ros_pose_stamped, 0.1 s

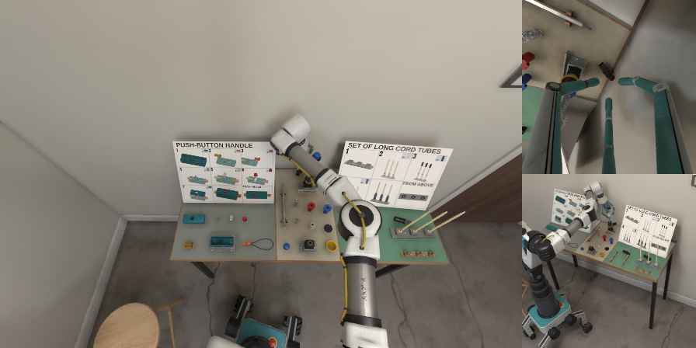R 803 53 126, 27 -11 -96, 95 20 24, 43, tips 0 -28 200, 24 14 200, -24 14 200. Base. Camera 146 20 1012, 51 17 -85, 32 -95 0
pose: {position: {x: 0.8025, y: 0.0533, z: 0.1259}, orientation: {x: 0.633, y: 0.760, z: 0.044, w: 0.141}}
gripper: {position: 0.0429}
thumb: {thumb_x: 0.0000, thumb_y: -0.0279, thumb_z: 0.1998}
index: {index_x: 0.0240, index_y: 0.0137, index_z: 0.1998}
middle: {middle_x: -0.0244, middle_y: 0.0137, middle_z: 0.1997}
base: {forward: 0.0000, left: 0.0000, turn_left: 0.000}

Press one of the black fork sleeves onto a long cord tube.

pose: {position: {x: 0.8134, y: 0.0456, z: 0.0858}, orientation: {x: 0.610, y: 0.776, z: 0.042, w: 0.156}}
index: {index_x: 0.0241, index_y: 0.0137, index_z: 0.1998}
middle: {middle_x: -0.0245, middle_y: 0.0137, middle_z: 0.1997}
base: {forward: 0.0001, left: 0.0000, turn_left: 0.000}
